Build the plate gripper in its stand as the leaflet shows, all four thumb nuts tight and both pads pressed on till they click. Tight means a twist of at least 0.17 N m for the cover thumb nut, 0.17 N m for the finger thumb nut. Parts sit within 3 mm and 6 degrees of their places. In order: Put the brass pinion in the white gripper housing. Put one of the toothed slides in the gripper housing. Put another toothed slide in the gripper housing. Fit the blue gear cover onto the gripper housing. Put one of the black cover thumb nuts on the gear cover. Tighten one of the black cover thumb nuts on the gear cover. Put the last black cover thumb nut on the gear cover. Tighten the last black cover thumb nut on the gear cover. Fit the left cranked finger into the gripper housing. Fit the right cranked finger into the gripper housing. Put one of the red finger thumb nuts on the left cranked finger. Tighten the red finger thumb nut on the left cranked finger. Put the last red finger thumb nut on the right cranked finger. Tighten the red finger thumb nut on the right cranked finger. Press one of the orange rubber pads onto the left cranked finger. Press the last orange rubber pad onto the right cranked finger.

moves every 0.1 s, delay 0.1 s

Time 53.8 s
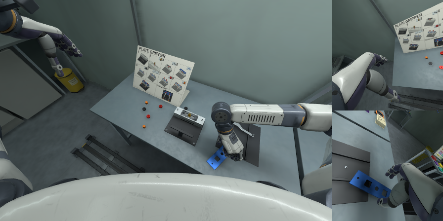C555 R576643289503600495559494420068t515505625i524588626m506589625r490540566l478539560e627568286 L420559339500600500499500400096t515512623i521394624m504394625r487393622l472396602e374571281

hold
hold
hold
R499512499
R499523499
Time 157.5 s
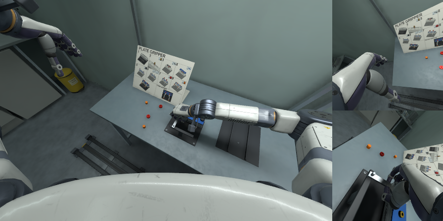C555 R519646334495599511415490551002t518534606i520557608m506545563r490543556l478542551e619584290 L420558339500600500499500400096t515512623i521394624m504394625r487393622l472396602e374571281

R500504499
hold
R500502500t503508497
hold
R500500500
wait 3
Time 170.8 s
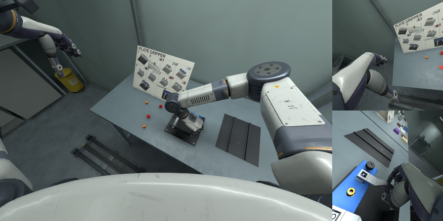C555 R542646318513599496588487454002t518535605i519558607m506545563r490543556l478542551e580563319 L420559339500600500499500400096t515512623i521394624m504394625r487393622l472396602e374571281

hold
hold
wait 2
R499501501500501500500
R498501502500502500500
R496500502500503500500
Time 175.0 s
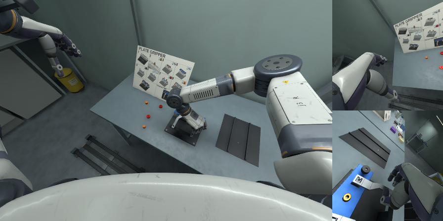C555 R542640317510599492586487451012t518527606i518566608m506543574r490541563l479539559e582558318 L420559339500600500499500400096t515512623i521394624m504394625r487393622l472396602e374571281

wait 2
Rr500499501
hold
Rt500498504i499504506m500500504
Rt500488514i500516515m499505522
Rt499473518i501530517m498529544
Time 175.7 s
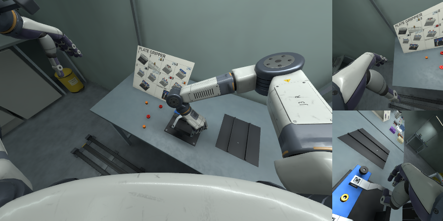C555 R542639317510599492586487451015t518526609i517569612m506543577r490540566l478539559e582556319 L420559339500600500499500400096t515512623i521394624m504394625r487393622l472396602e374571281

Rt499467512i503532509m498552544
Rt500474503i505518501m499555526
Rt498487499i506509498m503534506
Rt498494499m502517500
hold
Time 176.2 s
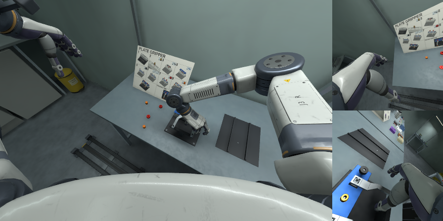C555 R542639317510599492586487451096t517491624i522603625m505600625r490540566l478539559e582556318 L420559339500600500499500400096t515512623i521394624m504394625r487393622l472396602e374571281

hold
R492490503501507500500t500505501i500492501m500493500
R484481508502516500500t500511501i500484501m500488500
R471484514503529501500t500515501i500485501m500488500
R462495518504538502500t500512500i500488500m500488500e485505504
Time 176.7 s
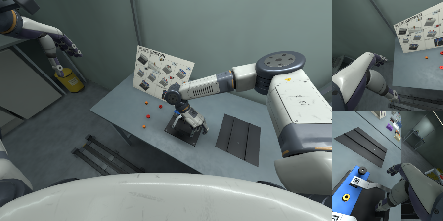C555 R539635318510599492581488442090t515494624i524597625m506600625r490540566l478539559e581555319 L420559339500600500499500400096t515512623i521394624m504394625r487393622l472396602e374571281

R456501520505543502500t500511500i500488500m500488500
R455501521506545502500t500513500i500488500m500488500
R455501520505545502500t500513500i500488500m500488500e488509502
R455501520505545502500t500511500i500490500m500488500
R455502520505545502500t500509500i500495500m500490500
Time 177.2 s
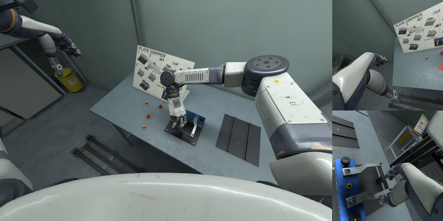C555 R518634328503600496522495403050t515514625i524577625m506581625r490540566l478539559e574559320 L420559339500600500499500400096t515512623i521394624m504394625r487393622l472396602e375571281

R454502520504545501500t500502500i500497500m500495500e492508501
R454502521502545501500t500503500m500497500e492506501
R454501521501545501500i500497500e492503501
R455502521501545501500t500508499i499495499m500496499r500500498l500500499e493501501
R454501521501545501500t500501500i500500499m501500500r500500501l501500500
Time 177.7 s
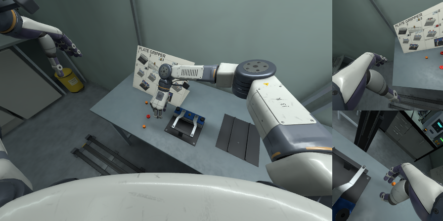C555 R494634338501600499447500415034t515522625i524570625m506571625r490540566l478539559e569563321 L420559339500600500499500400096t515512623i521394624m504394625r487393622l472396602e374571281

R455505520501545501500i500502500m500501500r500500501
R458510519501541501500r500500501l500500501e486496501
R472523513501528501500t500499500e487504500
R487530506501513501500
R498525500
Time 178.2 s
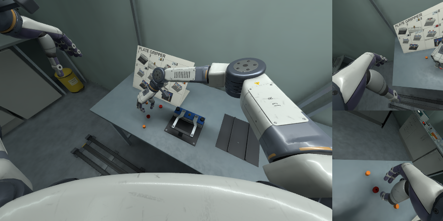C555 R474638348501600499405500469033t515523625i524571625m506571625r490540566l478539560e562562321 L420559339500600500499500400096t515512623i521394624m504394625r487393622l472396602e374571281

hold
hold
R500501500501500500500
hold
hold
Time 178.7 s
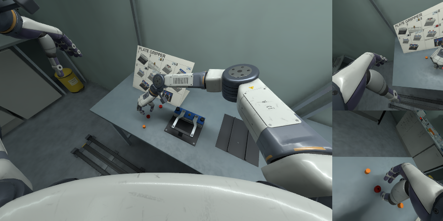C555 R473644348500600500404500472033t515523624i524571625m506571625r490540566l478539560e561566321 L420559339500600500499500400096t515512623i521394624m504394625r487393622l472396602e374571281

R500511500
R500522499
R500527498
R499522499
R499519500
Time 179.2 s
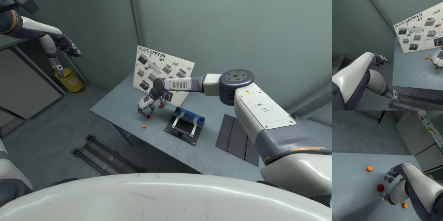C555 R473651348500600500404500472033t515523624i524571625m506571625r490540566l478539560e560571320 L420559339500600500499500400096t515512623i521394624m504394625r487393622l472396602e374571281

R500517500e495509498
R501511500
hold
hold
hold
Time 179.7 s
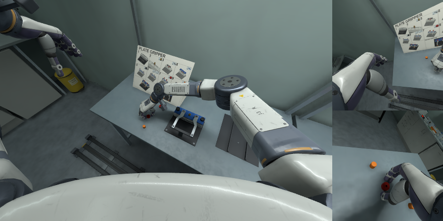C555 R473658348500600500404500472033t515523624i524571625m506571625r490540566l478539560e558575319 L420559339500600500499500400096t515512623i521394624m504394625r487393622l472396602e374571281

Rt500505500i500496500m500495500
hold
Rt500505500i500495500m500495500
Rt500504500i500495500m500495500
Rt500504500i500495500m500495500
Rt500504500i500495500m500495500
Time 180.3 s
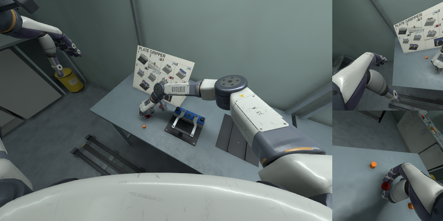C555 R473658348500600500404500472020t515529625i524564626m506564626r490540566l478539560e559575319 L420559339500600500499500400096t515512623i521394624m504394625r487393622l472396602e374571281

Rt500503499i500499499m500499499
Rt500508497i499497498m500497498r500500498l501500498
Rt501514495i499495498m500495497r500500497
Rt501514496i499494499m500494498r500500497l501501497
R500499500i499493499r500500497
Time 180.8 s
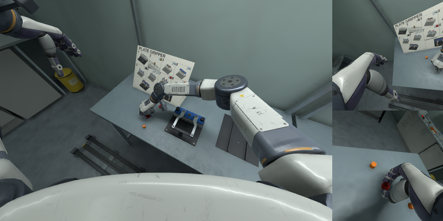C555 R473658348500600500404500472017t515531624i524564625m506563625r490540564l479539558e559575319 L420559339500600500499500400096t515512623i521394624m504394625r487393622l472396602e374571281

R500496500i499493498r500500497l501500497
R505488500500497500500m500493497r500500497l500500498
R514477500500492500500r500500497l500500498
R528471499500486500500r500501497l500500498
R542472498500479500500e528484501
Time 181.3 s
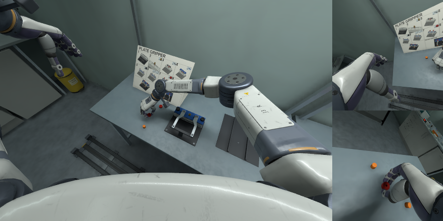C555 R477652348500600501406500465017t515531624i524563625m506563625r490540560l479540554e561573320 L420559339500600500499500400096t515512623i521394624m504394625r487393622l472396602e375571281

R552475498500475500500r500501498l500501498e531485499
R555476499500473499500e528486498
R556477499499472499500e527488496
R555477498499472499500r500501499l500501499e524487496
R555476498499472499500e522484496
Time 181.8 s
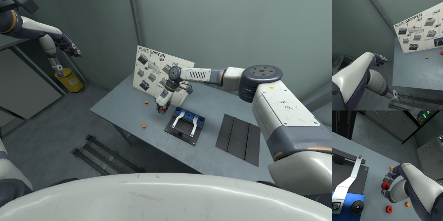C555 R506638347500600501434501425017t515531624i524563625m506562625r490541557l478541552e579564319 L420559339500600500499500400096t515512623i521394624m504394625r487393622l472396602e374571281

R555475498499473499500e522483495
R551481498499475499500m500494498r499501499l500501499e519486495
R542489499499479499500
R528495500499486499500
R513499500499493499500
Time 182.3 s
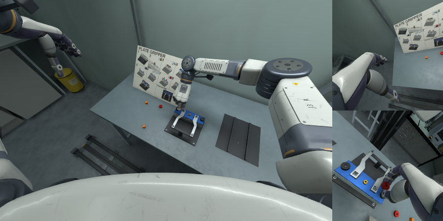C555 R527630346500600501465501406017t515531624i524563625m507563625r490542556l478542551e587559317 L420559339500600500499500400096t515512623i521394624m504394625r487393622l472396602e374571281

hold
hold
R500506500
R500511501
R500513501
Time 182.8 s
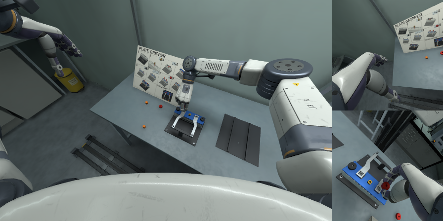C555 R529631346500600500468500405017t515531624i524563625m507563625r490542556l478542551e587559317 L420559339500600500499500400096t515512623i521394624m504394625r487393622l472396602e375571281

R500511501
R500508500
R500506500
R500505500
R500505500
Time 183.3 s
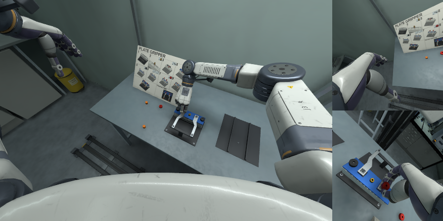C555 R529636346500600500468500405017t515531624i524563625m507563625r490542556l478542551e586563317 L420559339500600500499500400096t515512623i521394624m504394625r487393622l472396602e374571281

hold
hold
hold
R500502500
R500504500500504500500e501499500
R500504499500522500500e517499494
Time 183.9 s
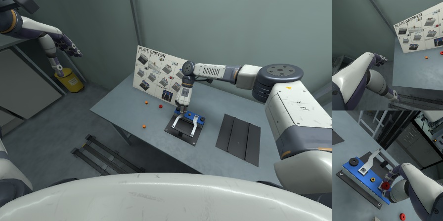C555 R529637346500600500468500405017t515531624i524563625m507563625r490542556l478542551e586563317 L420559339500600500499500400096t515512623i521394624m504394625r487393622l472396602e374571281

R500502499500543500500e535498486
R501501499500554500500
R500500499501557501500e548494475
R500501499501558501500
R500500500500557501500e535482478
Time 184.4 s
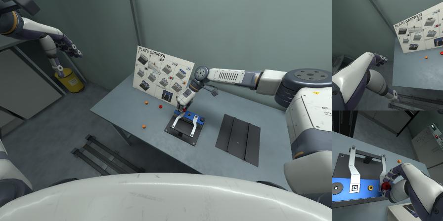C555 R529638346501600501406501465017t515530624i524563625m507562625r490542556l478542551e606561308 L420559339500600500499500400096t515512623i521394624m504394625r487393622l472396602e374571281

R500500500500548501500
R499501500501539500500
R499501499501534500500t503513496r500501500e499466499
R499500499500529501500
R500500500500522501500
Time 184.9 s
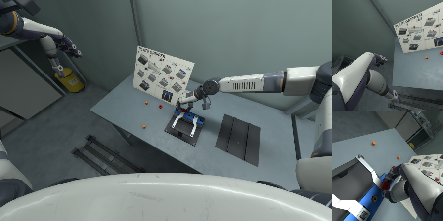C555 R529638346501600500404501528017t515530624i524563625m507562625r490543556l478542551e611550304 L420559339500600500499500400096t515512623i521394624m504394625r487393622l472396602e374571280

R500501500500516500500e479465508
R500501499500513499500e483475506
R499501499499513500500
R499501499499514500500
R500501500500514500500
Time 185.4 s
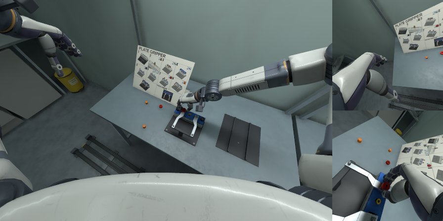C555 R529638346500600500415500553017t515530624i524562625m507562625r490543556l478542551e606536306 L420559339500600500499500400096t515512623i521394624m504394625r487393622l472396602e375571281

R501501500500514500500
R500501500500517500500
R500501499500530499500
R500501500500543499500
R501501500500552500500
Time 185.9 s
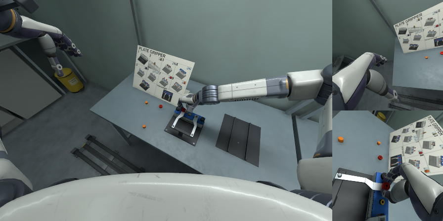C555 R529638346501600500440501580017t515530624i524563625m507563625r490543556l478542551e613550302 L420558339500600500499500400096t515512623i521394624m504394625r487393622l472396602e375571281

R501501500501556500500e478528516
R500501500501558500500
R500500500500558499500e459522524
R501501500499559499500e455516524
R501501500500559499500e452514522
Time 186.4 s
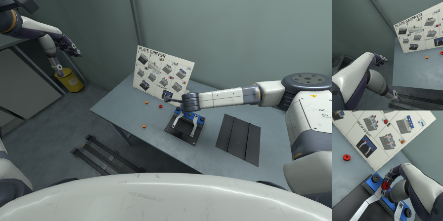C555 R529638346499600500532500595017t516530624i524563625m507563625r490543556l478542551e603565309 L420559339500600500499500400096t515512623i521394624m504394625r487393622l472396602e374571281

R501501499500559499500e456515517
R501501499499557499500e457500516
R501500499498540499500e470493511
R500500499499518499500
hold
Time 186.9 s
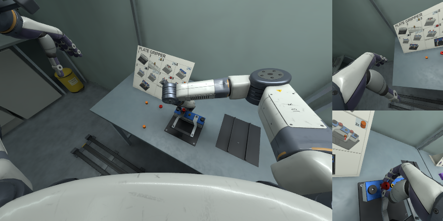C555 R529638346500600501592500538017t516530624i524563625m507562625r490543556l478542551e583567317 L420559339500600500499500400096t515512623i521394624m504394625r487393622l472396602e375571280

hold
hold
hold
R500499500t501508498i499496499m499496498
R500496500500497500500t500501500i500499500m500499500
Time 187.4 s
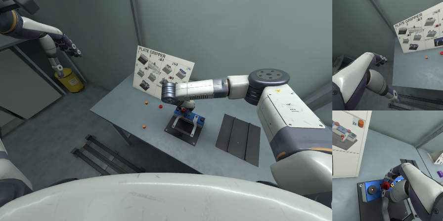C555 R529638346500600500593500538017t516530624i524563625m507562625r490543556l478542551e582568318 L420559339500600500499500400096t515512623i521394624m504394625r487393622l472396602e374571281

R500492500500478500500t500498500i500502500m500502500e513486498
R501489500500458500500t500496500i500504500m501504500e524473495
R501491500500446500500t500496500i500505500m500505500
R501496500500443500500m500505500r500499501l500499501
R501499500500443500500r500500503l501497503e544483480
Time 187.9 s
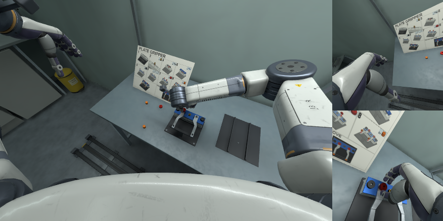C555 R529635346500600500548500588028t516525624i524568625m507568625r490543556l478542551e594558314 L420559339500600500499500400096t515512623i521394624m504394625r487393622l472396602e374571281

R500500501500443500500t499498500i500501500m500502500r500499505l501497504e543481477
R500500500499442500500r500499503l501499505
R500500500499443500500r500498506l500500503e534482476
R500500500500445501500l500500502e522475482
R500500500500447501500r500499504l500500502
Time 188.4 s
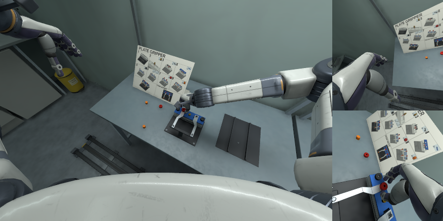C555 R529635346502600500462501592031t515524624i524569625m507570625r490541563l478539556e609550305 L420558339500600500499500400096t515512623i521394624m504394625r487393622l472396602e374571281

R500499501500460501500r500500502
R499499503500477502500l501500502
R499500502499488501500r500500501
R500500501499491500500
R500500499500491500500l500500501
